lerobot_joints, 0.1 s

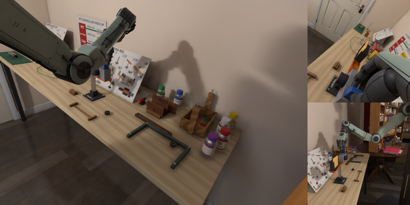R joints -57 40 80 39 -104 -57, 310 592 1065, -4 2 -100, -64 77 4, 10, tips 19 40 148, 31 68 150, 8 70 149, -13 52 67. Torso joints 719. Base. Camera 405 -323 1354, 18 85 -50, 98 -15 11
{"j1.pos": -56.7, "j2.pos": 40.3, "j3.pos": 80.2, "j4.pos": 39.0, "j5.pos": -104.3, "j6.pos": -57.2, "grip.pos": 8, "thumb_x.pos": 19.2, "thumb_y.pos": 40.5, "thumb_z.pos": 148.4, "index_x.pos": 30.7, "index_y.pos": 68.2, "index_z.pos": 149.9, "middle_x.pos": 7.7, "middle_y.pos": 70.0, "middle_z.pos": 149.4, "ring_x.pos": -13.3, "ring_y.pos": 51.8, "ring_z.pos": 67.1, "t1.pos": 719.1, "forward.pos": 0.0, "left.pos": 0.0, "turn_left.pos": 0.0}

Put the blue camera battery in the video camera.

{"j1.pos": -56.7, "j2.pos": 40.1, "j3.pos": 79.5, "j4.pos": 38.9, "j5.pos": -103.6, "j6.pos": -57.8, "grip.pos": 0, "thumb_x.pos": 20.2, "thumb_y.pos": 59.5, "thumb_z.pos": 142.4, "index_x.pos": 28.7, "index_y.pos": 56.3, "index_z.pos": 145.9, "middle_x.pos": 7.2, "middle_y.pos": 61.3, "middle_z.pos": 145.6, "ring_x.pos": -13.3, "ring_y.pos": 51.9, "ring_z.pos": 67.0, "t1.pos": 718.9, "forward.pos": 0.1, "left.pos": 0.0, "turn_left.pos": 0.0}
